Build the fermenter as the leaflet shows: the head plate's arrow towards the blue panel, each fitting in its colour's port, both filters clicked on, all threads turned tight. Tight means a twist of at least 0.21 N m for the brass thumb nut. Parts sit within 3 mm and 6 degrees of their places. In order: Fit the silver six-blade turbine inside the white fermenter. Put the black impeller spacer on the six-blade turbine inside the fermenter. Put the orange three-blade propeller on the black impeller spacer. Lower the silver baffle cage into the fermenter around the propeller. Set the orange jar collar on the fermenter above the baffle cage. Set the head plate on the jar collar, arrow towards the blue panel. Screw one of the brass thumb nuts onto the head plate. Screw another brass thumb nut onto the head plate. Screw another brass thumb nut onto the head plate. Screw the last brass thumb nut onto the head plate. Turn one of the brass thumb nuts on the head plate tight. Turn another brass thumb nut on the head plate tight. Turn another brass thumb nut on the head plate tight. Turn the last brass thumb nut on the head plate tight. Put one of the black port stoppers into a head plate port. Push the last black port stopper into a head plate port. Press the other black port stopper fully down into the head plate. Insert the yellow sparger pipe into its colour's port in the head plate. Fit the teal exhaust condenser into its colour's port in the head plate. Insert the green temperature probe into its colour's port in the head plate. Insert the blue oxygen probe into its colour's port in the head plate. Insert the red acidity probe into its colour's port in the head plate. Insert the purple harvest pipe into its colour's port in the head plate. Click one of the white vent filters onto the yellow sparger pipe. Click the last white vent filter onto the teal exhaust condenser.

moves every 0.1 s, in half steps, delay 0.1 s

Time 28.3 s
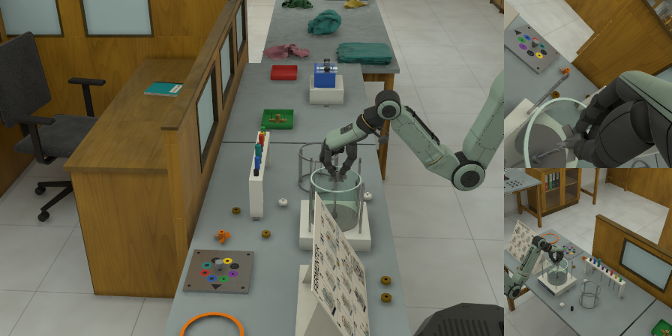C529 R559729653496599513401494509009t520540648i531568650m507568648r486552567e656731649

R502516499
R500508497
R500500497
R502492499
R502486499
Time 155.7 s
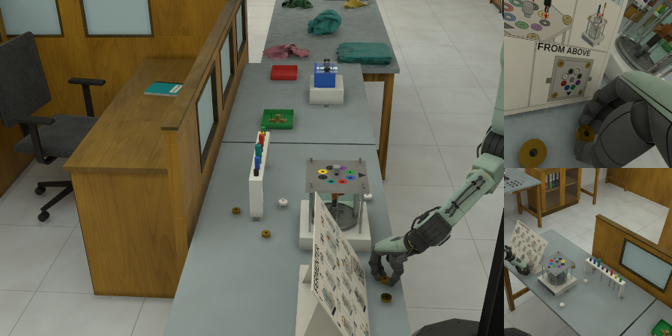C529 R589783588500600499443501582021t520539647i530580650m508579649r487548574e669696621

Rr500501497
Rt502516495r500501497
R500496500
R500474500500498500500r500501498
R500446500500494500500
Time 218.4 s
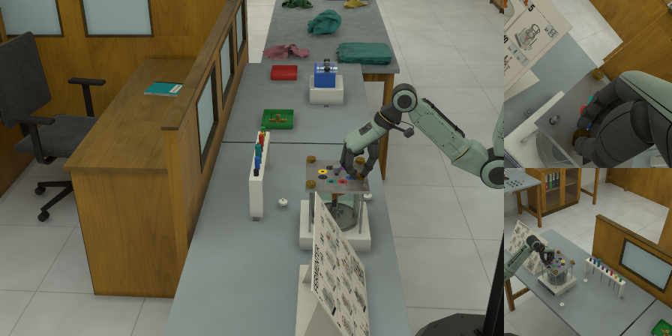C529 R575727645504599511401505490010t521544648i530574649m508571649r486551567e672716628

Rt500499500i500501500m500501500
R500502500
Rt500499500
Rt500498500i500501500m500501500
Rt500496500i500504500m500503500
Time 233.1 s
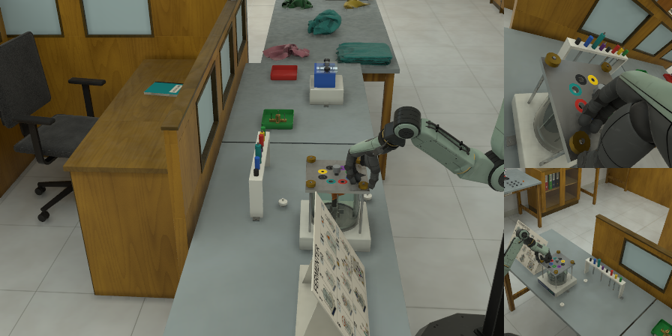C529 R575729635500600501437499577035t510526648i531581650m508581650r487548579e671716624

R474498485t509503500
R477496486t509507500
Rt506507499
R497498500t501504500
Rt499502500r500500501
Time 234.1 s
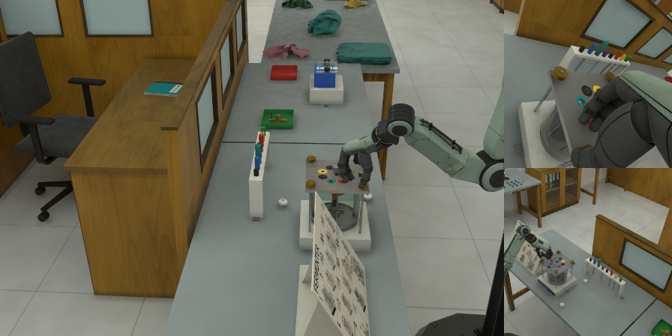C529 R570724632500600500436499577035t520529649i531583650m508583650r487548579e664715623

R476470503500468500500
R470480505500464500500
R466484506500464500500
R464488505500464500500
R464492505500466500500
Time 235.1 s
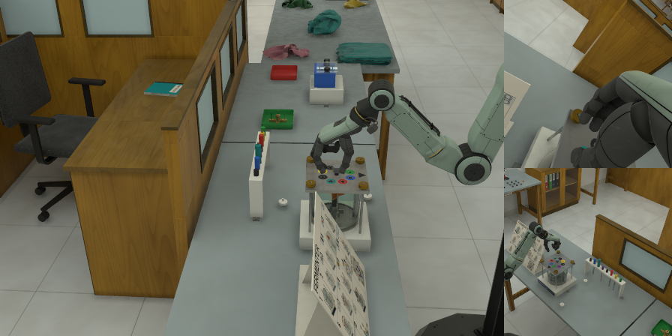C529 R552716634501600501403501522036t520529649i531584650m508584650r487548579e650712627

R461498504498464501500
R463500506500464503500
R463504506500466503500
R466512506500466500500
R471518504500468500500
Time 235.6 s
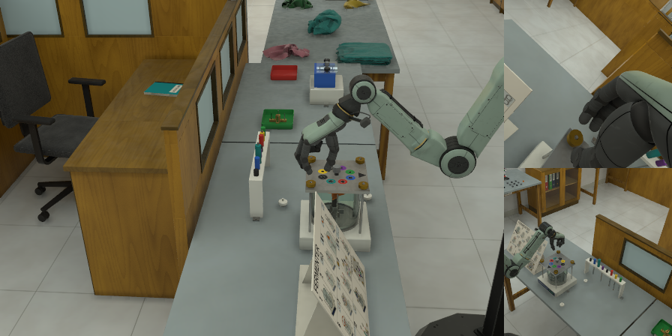C529 R541716636500600500401500489036t520529649i531584650m508584650r487548579e641708632

R483528502498478501500
R493530501498488501500
R500520500
hold
R500500500500500500500
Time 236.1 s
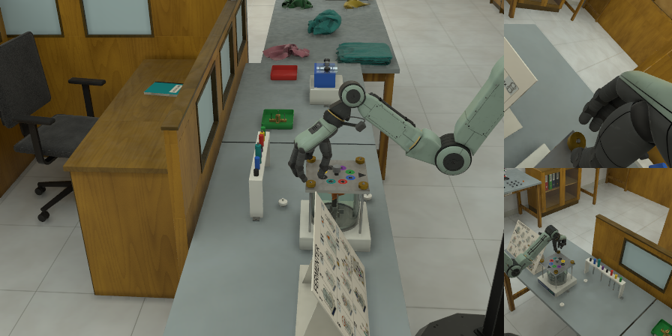C529 R538722636500600500403500474036t520529649i531584650m508584650r487548579e639707634

hold
R498504501t500502500i500498500m500497500
R498516501t500506499i500497499m500497499
R496528501t500501500i500499500m500499500
R497530500
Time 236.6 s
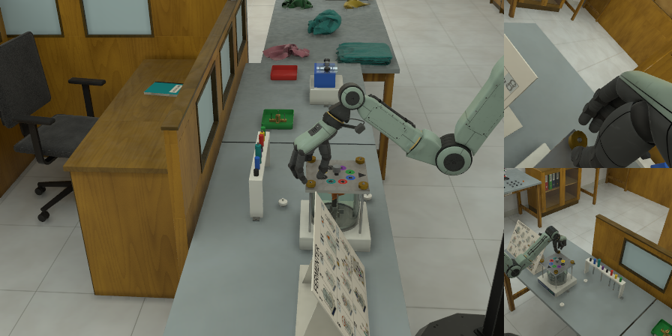C529 R538725636500600500404500474030t520532648i531581650m508581650r487548579e640707634

R497526500t500499500i500500501m500500501
R492514497i500499500m500499500
R486502493
R488498484t500501500
R490500477t500504500
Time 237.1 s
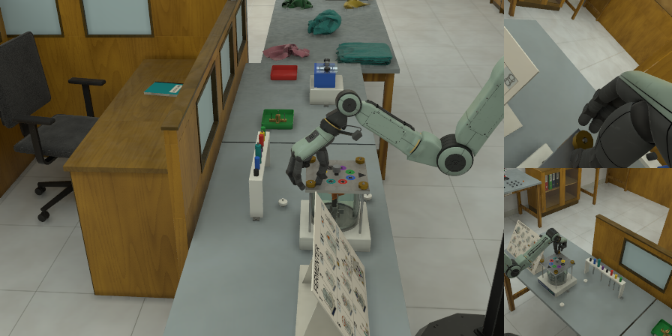C529 R536729636500600500403500474035t519527649i531581650m508581650r487548579e640708634

R483500475t501507500
R476500481t502509499
R471498491t501512498
R469498504t499514498
R470500518t496514498
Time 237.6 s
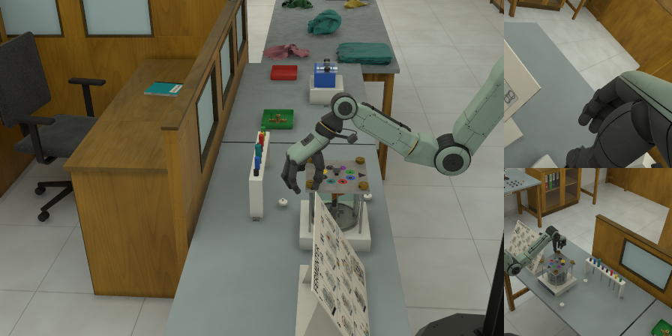C529 R531729630501600500403501474035t525526649i531581650m508581650r487548579e637706632

R478500527t493510498
R491498535t489506498
R505500533t490499500
R515500527t492494501
R523500517t496491502
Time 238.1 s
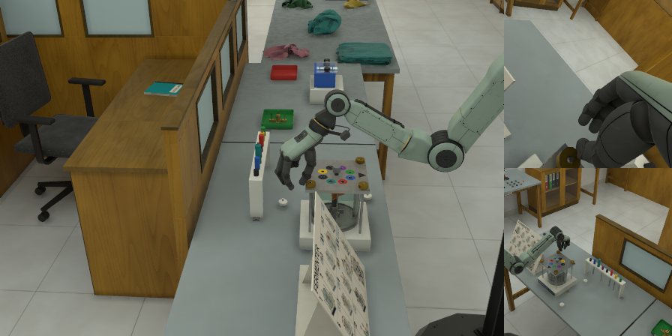C529 R528729637500600500403500474019t517543646i531581650m508581650r487548579e634705634

R529500506t499489502
R529502496t501489502
R525502486t504489502
R519500476t507491502
R509500471t509495501
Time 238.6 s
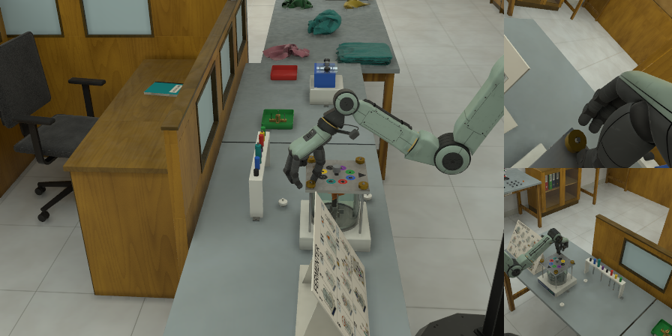C529 R535729637500600500403500474033t512529648i531581650m508581650r487548579e639707634

R495500470t508500500
R483500475t506503500
R477498483t503506500
R473498494t501508499
R471498504t499510499
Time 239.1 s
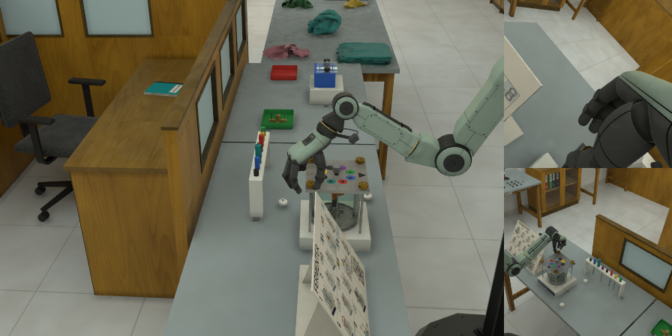C529 R532729631500600500404500474039t524522650i531581650m508581650r487548579e638707632

R473500515t496511498
R480500526t493509499
R491500535
R500500537
R515502532t487496500
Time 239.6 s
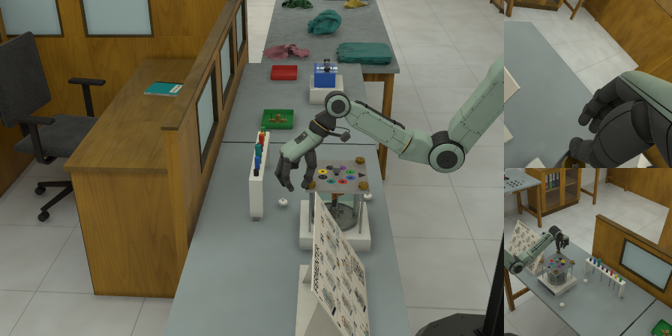C529 R527729635500600500403500474021t526541647i531581650m508581650r487548579e634705634

R527502524t489491501
R533502514t492488502
R537504502t497486502
R535502488t501490502
R528502481t504495501
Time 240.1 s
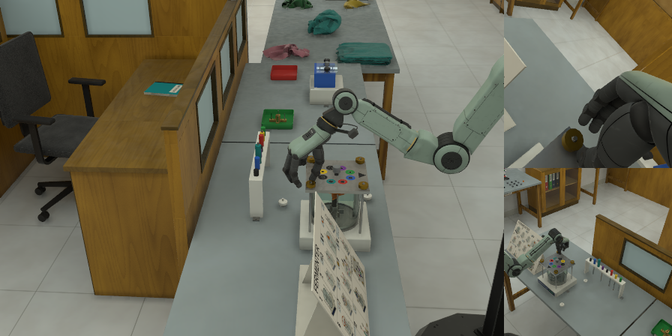C529 R535729639500600500403500474031t513531648i531581650m508581650r487548579e638707635

R514500488t506500501
Rt505503500
R500500500m500499500
Rt501506500i500496500m500496500
Rt501506500i500495500m500495500
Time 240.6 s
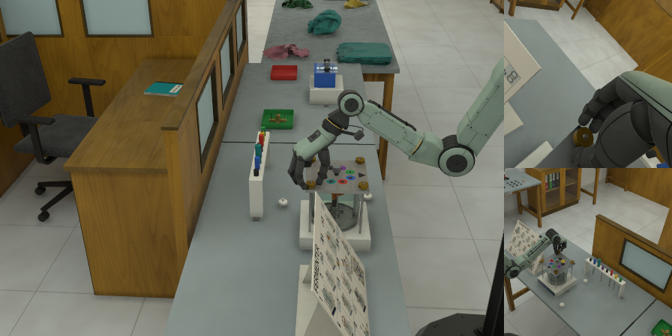C529 R537729636500600500403500474031t519531649i531581650m508581650r487548579e642708634

Ri500495500m500495500
Rt501500500i500495500m500495500
Rt500503499i500499500m500499500
Rt502517495i499494498m499493497r500501498
Rt503530490i498488496m499488494r500500496
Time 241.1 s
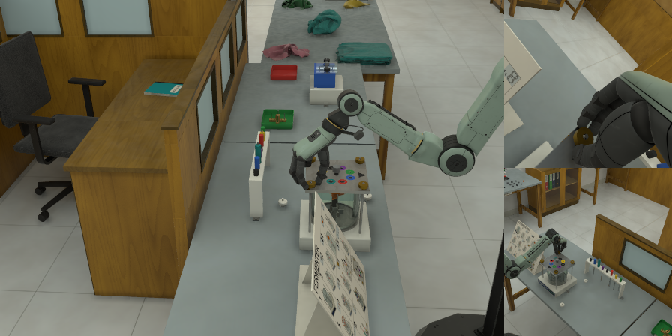C529 R537729636500600500404500474023t519533649i531576650m508576650r487548579e641708634

Rt504537486i498484494m499484493
Rr500500496
Ri497484494r500500497
Rr500500497
Rr500501497
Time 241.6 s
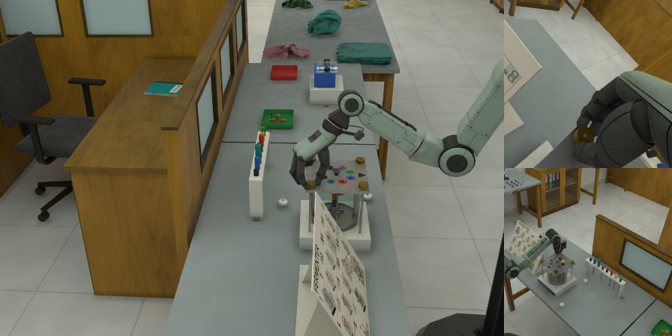C529 R538729636500600500404500474019t519536648i531574649m508575649r487548574e642708634

hold
R498498501500522500500r500501497
R498498501500552500500
R500498500501568502500m499485493r500501497
R500500500501574502500
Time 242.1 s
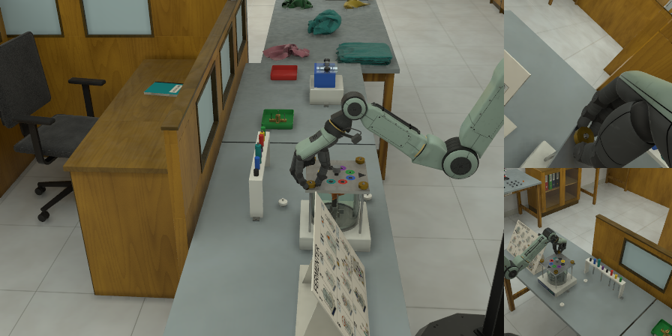C529 R538729636500600500400500498019t519536649i530575649m508575649r487550570e643709632

R498500501500574500500
R498498501502570499500r500501499
R498498501503546500500
hold
hold
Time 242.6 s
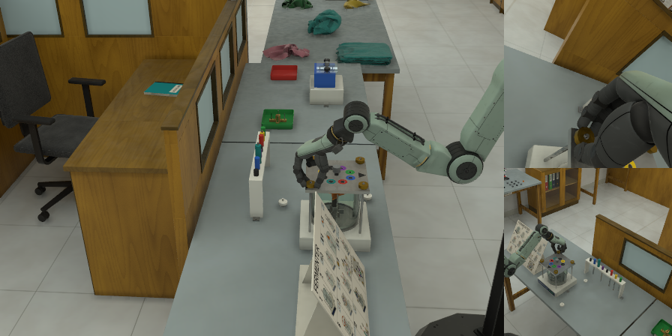C529 R537729636500600500414500551019t518536648i530574649m508575649r487551568e644709625

R500498503500532500500
R498498501500566500500
R498498501500566500500
R500498503500536500500
Rt508535487m500484493
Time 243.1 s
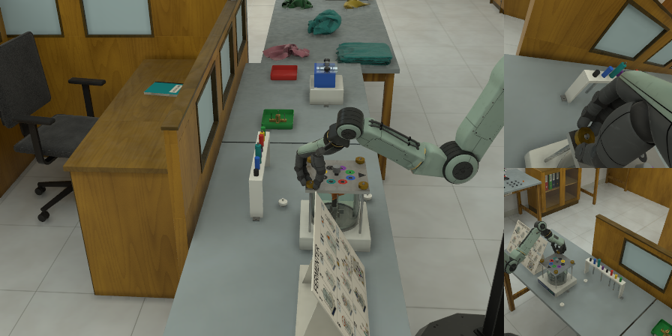C529 R537729636499600500439500580019t516536648i530574649m508575650r487551567e639707622

hold
hold
R500498503502536499500
R500500503502572499500
R500498503500566500500t508535486
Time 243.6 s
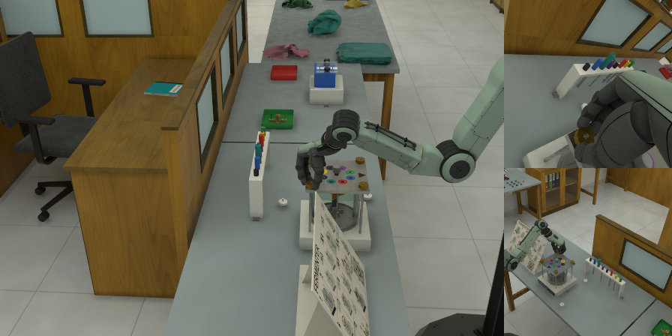C529 R537729636500600500456500590019t517536648i531574649m509575650r487551567e635706621

R501498502500532500500
Rt512535486m498482492
R503498503
hold
R501498502499514498500
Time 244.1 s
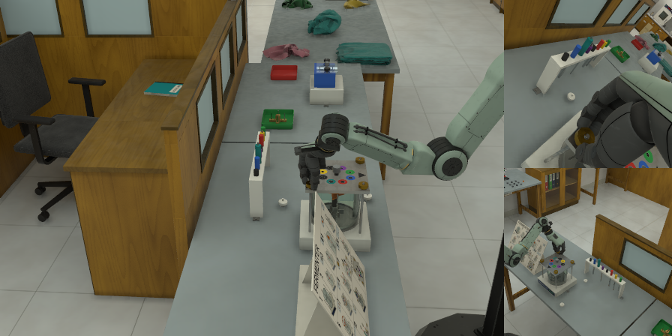C529 R537729636499600501477499597019t516536648i531574649m508576650r487551567e629702618

R503498503499536498500
R503498503500538500500
R501498502500520500500t513535486
hold
R503498503499502498500
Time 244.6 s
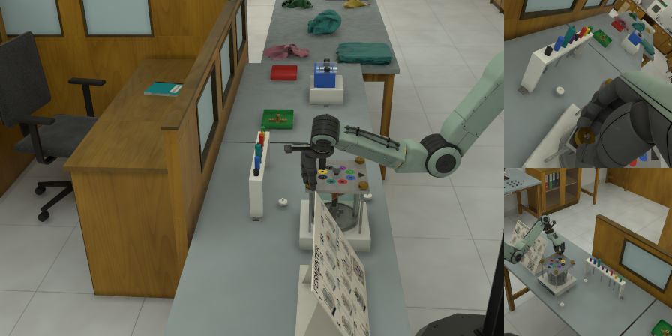C529 R537729636499600501497499600019t515537648i531574649m508576650r487551567e624699617

hold
Rt507519495i498492498m500491497
Rt499500500i499500500m500500501
Rt500499500i500501500m500501500
hold
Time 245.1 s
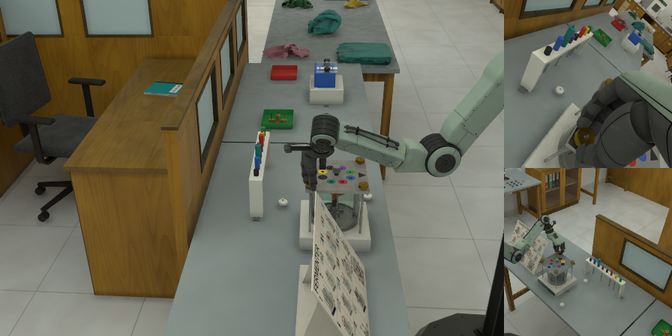C529 R537729636500600500497500600022t514534649i531575650m508577651r487551567e624699617

Rt501501499i500501499m500501499
Rt501501500i500501500m500502500
Rt501497499i500505500m500505500r500500501
Rt503495500i500507500m500505500r500498506
Rt505495500i500506500r500499506
Rt504498501i500502501r500499506
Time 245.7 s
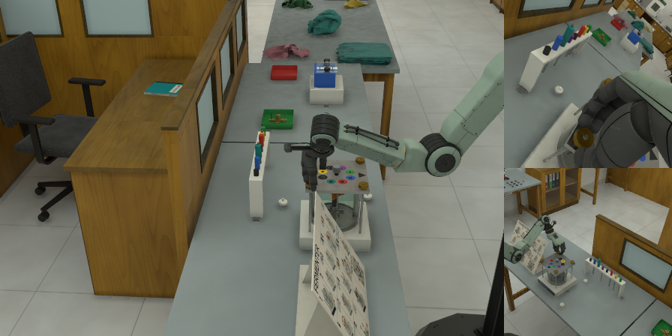C529 R537729637500600500498500600032t516530648i531581649m508582650r487550571e623699617

R500500500500480500500t502501501r500499506
R500500500500444500500r500499506
R502500499500422500500t500501500r500499504
R503500500500416500500
R501500502498416501500r500500501
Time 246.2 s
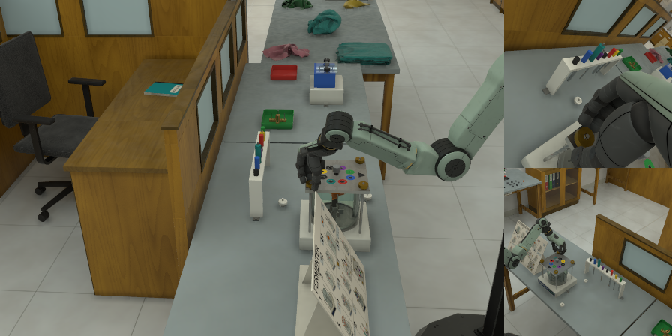C529 R537729636501600500456500590033t519530649i531582650m508582650r487549579e632704619

R500500500498420501500
R500500500500422503500
R500500500500426503500
R500498500498448501500
R500498500498478501500
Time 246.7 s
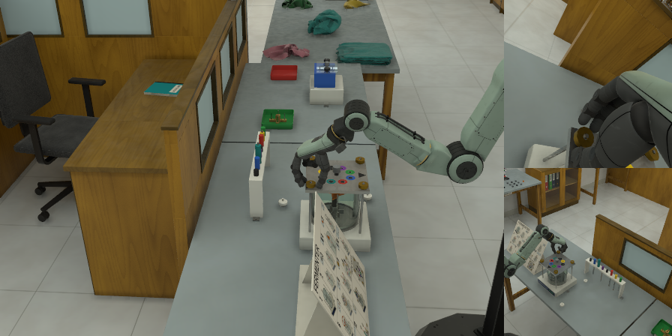C529 R537729636500600501408500538033t519530649i531582650m508582650r487549580e644710626

hold
R499502498500500500500t500501500i500498500m500499500
R500500500t500505500i500494500m500496500
Rt500506500i500493500m500495500
Ri500493500m501495500
